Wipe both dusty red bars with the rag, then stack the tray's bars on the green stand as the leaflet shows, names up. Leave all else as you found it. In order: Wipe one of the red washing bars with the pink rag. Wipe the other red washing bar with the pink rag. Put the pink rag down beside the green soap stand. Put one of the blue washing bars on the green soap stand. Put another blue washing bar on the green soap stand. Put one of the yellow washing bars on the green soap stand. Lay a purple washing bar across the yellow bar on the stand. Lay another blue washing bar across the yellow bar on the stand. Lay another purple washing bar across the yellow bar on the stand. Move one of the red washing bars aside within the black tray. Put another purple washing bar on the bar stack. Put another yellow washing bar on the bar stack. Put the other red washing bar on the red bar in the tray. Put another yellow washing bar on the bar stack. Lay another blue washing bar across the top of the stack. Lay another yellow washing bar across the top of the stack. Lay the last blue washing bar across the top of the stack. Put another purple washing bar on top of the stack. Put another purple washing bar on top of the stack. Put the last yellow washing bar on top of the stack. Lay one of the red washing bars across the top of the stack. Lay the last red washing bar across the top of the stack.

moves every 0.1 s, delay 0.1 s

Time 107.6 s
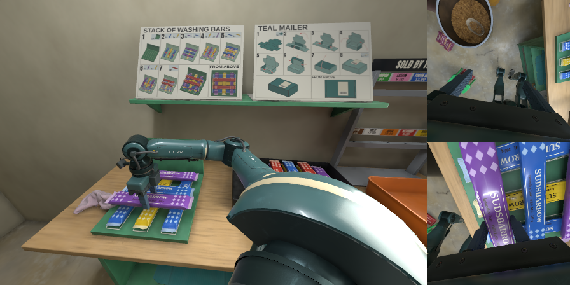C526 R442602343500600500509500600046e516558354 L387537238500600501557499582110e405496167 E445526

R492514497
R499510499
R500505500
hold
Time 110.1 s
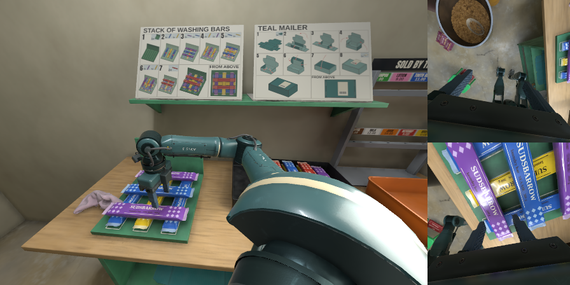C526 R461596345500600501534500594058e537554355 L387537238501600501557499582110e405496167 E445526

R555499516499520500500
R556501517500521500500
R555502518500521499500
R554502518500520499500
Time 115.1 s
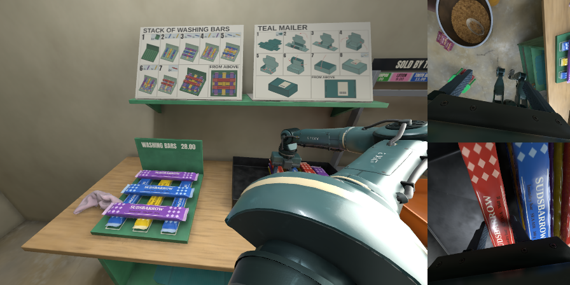C526 R579607384501600500598499482046e597530314 L387537238500600501557499582110e405496167 E445526

R485466503e500496498
R470472505
R456482506499499501500
R447492507499498501500
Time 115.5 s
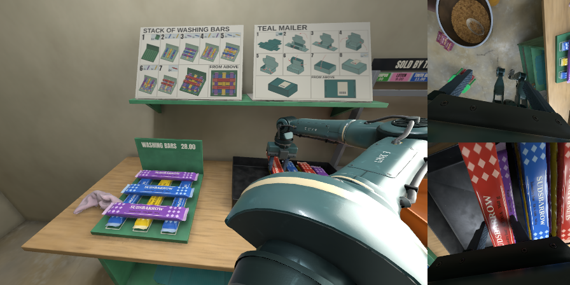C526 R568596386500600500598500482046e596529317 L387537238500600501557499582110e405496167 E445526

R445497507500497501500
R446501507e484510526
R452504507500498500500e484512524
R460507506e484511522
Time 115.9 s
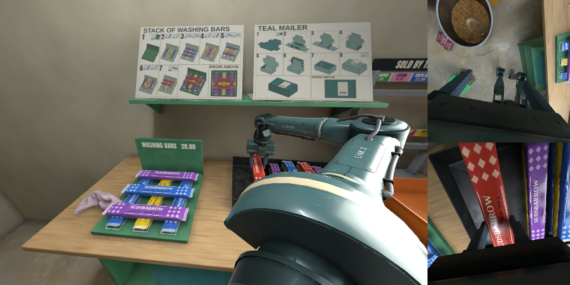C526 R546597389500600500599500486046e589532327 L387537238500600501557499582110e405496167 E445526

R473511504e488510516
R486512502500500501500
R495510500
R500507499
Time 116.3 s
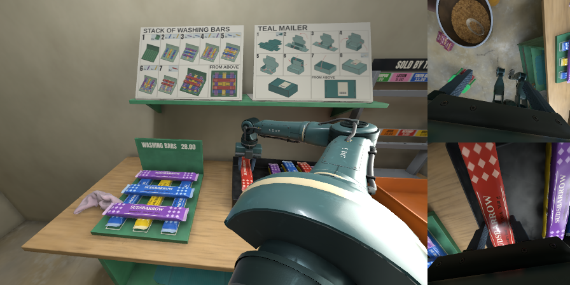C526 R539602390500600499599500486046e586535332 L387537238500600501557499582110e405496167 E445526

R500503499
R500502500
hold
hold
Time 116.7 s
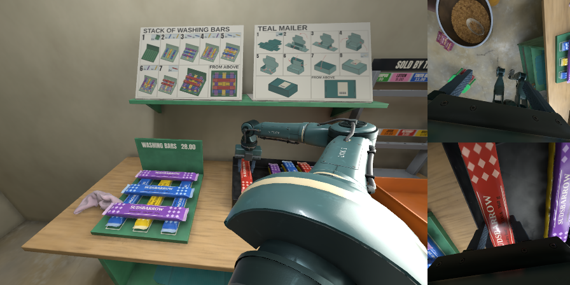C526 R539603390500600499599500486046e585535332 L387537238501600501557499582110e405496167 E445526

hold
R500503499
R500509499
R500518499
R500525499501499500500
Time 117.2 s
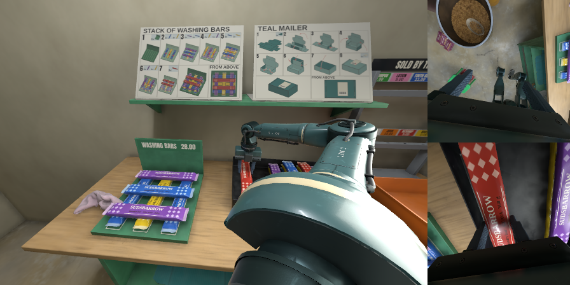C526 R539606390500600499599500486046e585535332 L387537238501600501557499582110e405496167 E445526

R500529499
R500528499
R500522500
R500515500
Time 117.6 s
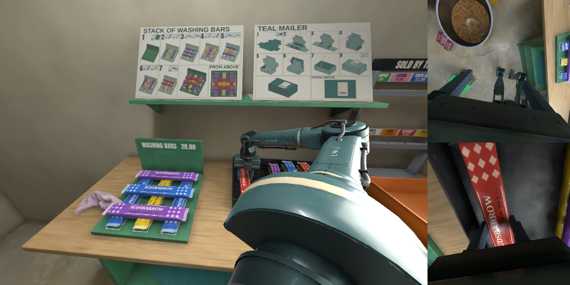C526 R539618390500600500599500487046e583536335 L387537238501600501557499582110e405496167 E445526

R500508500
R500505500500500500512
hold
hold
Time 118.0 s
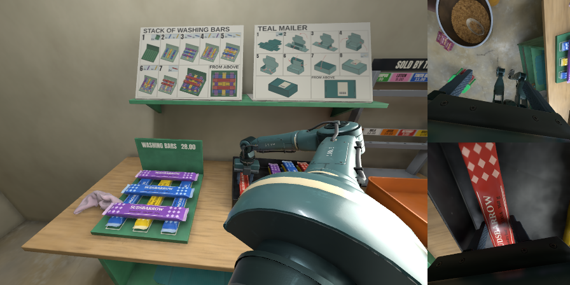C526 R539622390500600500599500487052e582537335 L387537238501600501557499582110e405496167 E445526

hold
hold
R500494500
R500486500
R500473500
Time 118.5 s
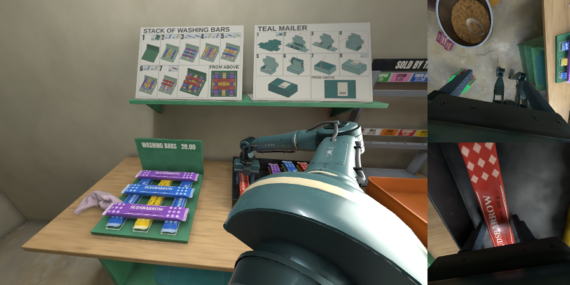C526 R539621390500600500599500487058e583536335 L387537238501600501557499582110e405496167 E445526

R500464500
R501460500
R504462500e508497491
R516471498e511496487
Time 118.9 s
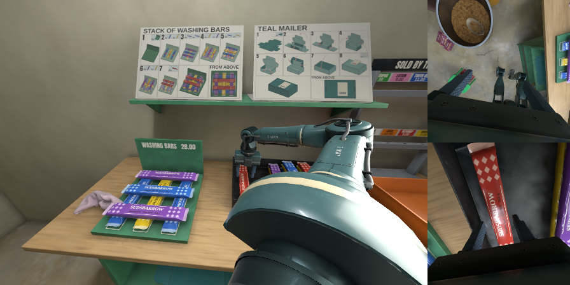C526 R539606390500600500599500487058e586534331 L387537238501600501557499582110e405496167 E445526

R531480496500501500500e515492481
R544489494e517490477
R551494493500502499500e517490475
R555498493500503499500e516491474
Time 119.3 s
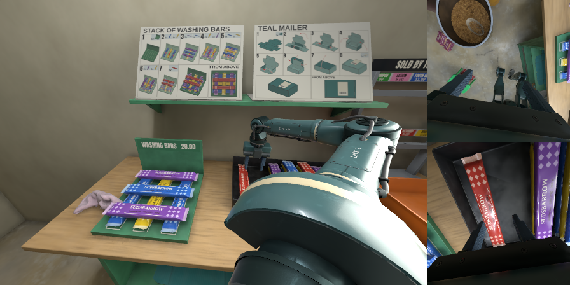C526 R553598388500600500599500486058e592530322 L387537238501600501557499582110e405496167 E445526

R552500493e514493475
R545501494500501500500
R537502495500501500500
R526503497
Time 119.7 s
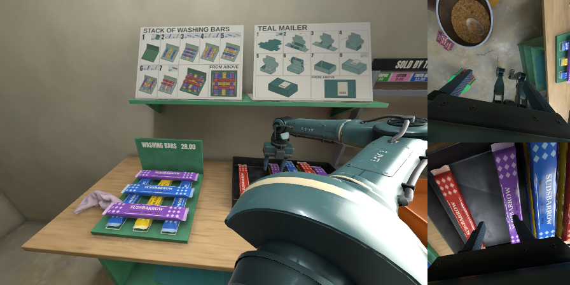C526 R573598385500600500599500483058e597528314 L387537238501600501557499582110e405496167 E445526

R516504498
R507504499
R503504499
R500504500
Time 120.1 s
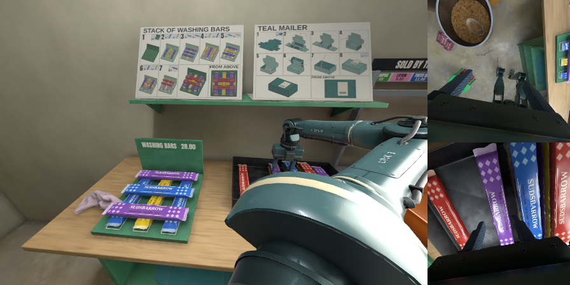C526 R579600384500600501599500483058e598528312 L387537238501600501557499582110e405496167 E445526

hold
hold
hold
R500507500500501500500
